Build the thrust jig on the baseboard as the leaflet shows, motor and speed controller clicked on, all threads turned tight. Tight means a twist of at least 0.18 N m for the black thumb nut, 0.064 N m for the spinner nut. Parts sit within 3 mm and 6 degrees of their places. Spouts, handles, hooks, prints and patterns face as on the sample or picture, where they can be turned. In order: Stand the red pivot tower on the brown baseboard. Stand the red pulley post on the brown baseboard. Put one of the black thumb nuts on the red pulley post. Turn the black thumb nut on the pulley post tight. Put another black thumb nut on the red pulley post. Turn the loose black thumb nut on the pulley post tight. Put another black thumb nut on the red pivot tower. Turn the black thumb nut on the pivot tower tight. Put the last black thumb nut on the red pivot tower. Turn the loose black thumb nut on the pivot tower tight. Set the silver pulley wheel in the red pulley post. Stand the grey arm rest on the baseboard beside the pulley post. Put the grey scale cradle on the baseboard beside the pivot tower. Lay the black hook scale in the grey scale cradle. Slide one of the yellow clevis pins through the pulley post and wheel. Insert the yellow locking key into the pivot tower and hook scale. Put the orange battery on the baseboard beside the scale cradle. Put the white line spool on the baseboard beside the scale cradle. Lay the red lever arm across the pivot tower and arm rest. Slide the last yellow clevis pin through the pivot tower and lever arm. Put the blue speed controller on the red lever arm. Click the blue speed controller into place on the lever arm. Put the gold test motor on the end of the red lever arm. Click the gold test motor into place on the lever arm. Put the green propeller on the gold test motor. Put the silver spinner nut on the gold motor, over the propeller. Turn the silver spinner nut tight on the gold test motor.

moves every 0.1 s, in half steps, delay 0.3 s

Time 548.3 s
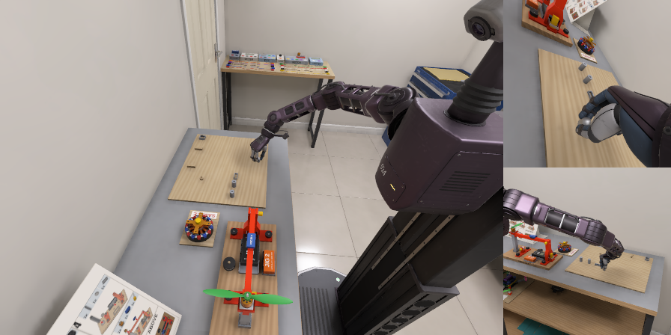C542 R516674459500600499424500435010t513526604i520547605m505552605r491535549l482535544e585594462

R491472438500472500500
R493482454500480500500
R495490472
hold
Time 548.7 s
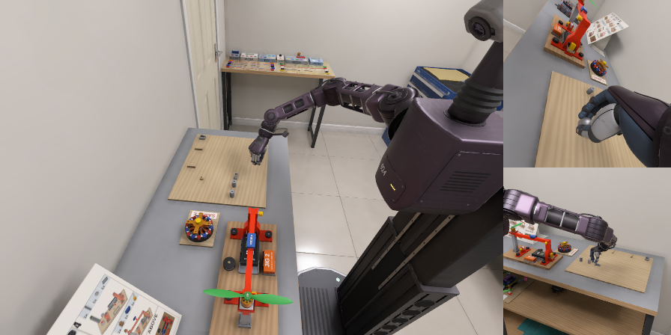C542 R515666445500600500442500419010t512527604i520547604m506552605r491536548l482535543e584590463

hold
hold
B500504504
Rt501508498i499499500m499494497r500500499 B502515515
B503531531
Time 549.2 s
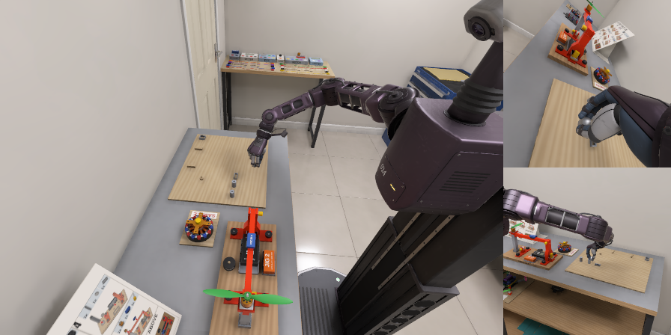C542 R514664441500600500447500415010t512527604i520547604m506552605r491536548l482535543e583590462

B504545545
B505554554
B505557556
B505554553
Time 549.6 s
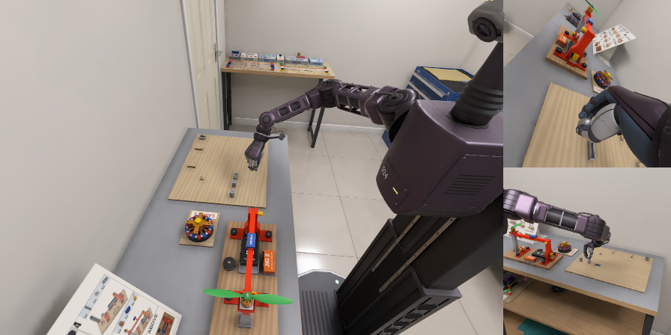C542 R510665432500600499450499413010t513527604i519547605m505551605r492536547l482535543e577590455

B504546545
B503532532
B501515516
hold
